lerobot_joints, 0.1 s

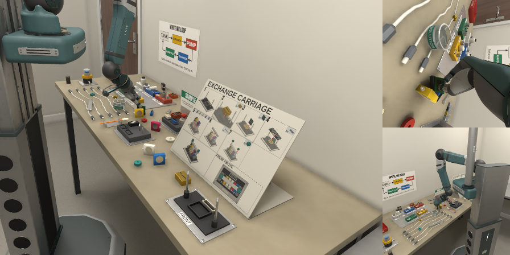R joints -45 70 129 -64 -60, 351 264 38, 61 -12 -78, 1 99 -15, 0, tips 16 37 125, 17 52 125, 6 44 66. Torso joints 836. Base. Camera 371 -1049 541, 16 89 -42, 99 -14 7
{"j1.pos": -45.4, "j2.pos": 70.2, "j3.pos": 129.0, "j4.pos": -63.7, "j5.pos": -59.6, "grip.pos": 0, "thumb_x.pos": 16.1, "thumb_y.pos": 36.9, "thumb_z.pos": 124.5, "index_x.pos": 16.6, "index_y.pos": 51.6, "index_z.pos": 125.5, "middle_x.pos": 6.4, "middle_y.pos": 44.0, "middle_z.pos": 66.1, "t1.pos": 835.6, "forward.pos": 0.0, "left.pos": 0.0, "turn_left.pos": 0.0}

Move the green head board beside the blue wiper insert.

{"j1.pos": -45.4, "j2.pos": 70.3, "j3.pos": 128.9, "j4.pos": -63.6, "j5.pos": -59.6, "grip.pos": 0, "thumb_x.pos": 16.0, "thumb_y.pos": 34.9, "thumb_z.pos": 124.5, "index_x.pos": 16.6, "index_y.pos": 53.6, "index_z.pos": 125.5, "middle_x.pos": 6.4, "middle_y.pos": 44.1, "middle_z.pos": 65.5, "t1.pos": 835.3, "forward.pos": 0.0, "left.pos": 0.0, "turn_left.pos": 0.0}
